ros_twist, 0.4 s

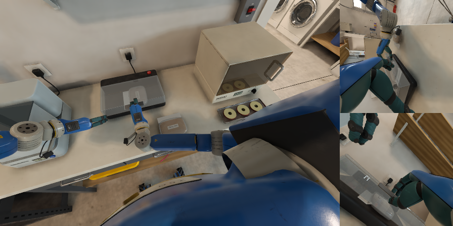R 551 -8 104, 81 -9 -58, 58 -7 81, 11, tips 15 34 125, 21 59 124, 4 61 124. L 521 209 134, 62 -7 -78, 12 99 1, 96, tips 15 23 117, 21 -116 118, 4 -117 119. Camera 116 -26 688, 48 -20 -85, -38 -93 0

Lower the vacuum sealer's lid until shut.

right_twist: {linear: {x: 0.000, y: 0.002, z: -0.019}, angular: {x: 0.00, y: -0.04, z: 0.00}}
right_gripper: {position: 0.000}
right_thumb: {thumb_x: 0.000, thumb_y: 0.000, thumb_z: 0.000}
right_index: {index_x: 0.000, index_y: 0.000, index_z: 0.000}
right_middle: {middle_x: 0.000, middle_y: 0.000, middle_z: 0.000}
left_twist: {linear: {x: 0.000, y: 0.000, z: 0.000}, angular: {x: 0.00, y: 0.00, z: 0.00}}
left_gripper: {position: 0.096}
left_thumb: {thumb_x: 0.000, thumb_y: 0.000, thumb_z: 0.000}
left_index: {index_x: 0.000, index_y: 0.000, index_z: 0.000}
left_middle: {middle_x: 0.000, middle_y: 0.000, middle_z: 0.000}
